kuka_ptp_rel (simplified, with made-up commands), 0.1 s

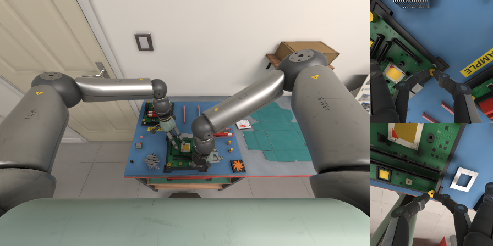R joints 97 14 -121 128 -66 -12 -94, 326 -82 64, 1 -7 -100, 41 -91 6, 6, tips 0 -13 145, 23 103 129, 0 11 147, -23 102 129. L joints 87 24 -106 96 -72 1 20, 488 87 67, -9 -6 -99, 77 63 -11, 6, tips 0 13 145, 23 -102 130, 0 -11 147, -23 -103 129. Torso joints 771. Base. Head 0 54. Camera 129 1 688, 58 0 -81, 0 -100 0

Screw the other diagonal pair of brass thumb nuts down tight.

R: PTP_REL {A1 0.59, A2 -0.30, A3 -0.86, A4 0.53, A5 1.08, A6 -0.86, A7 -12.10}
R: GRIP(5.8)
L: PTP_REL {A1 -1.09, A2 0.93, A3 1.40, A4 0.96, A5 -0.22, A6 -1.83, A7 12.35}
L: GRIP(5.5)
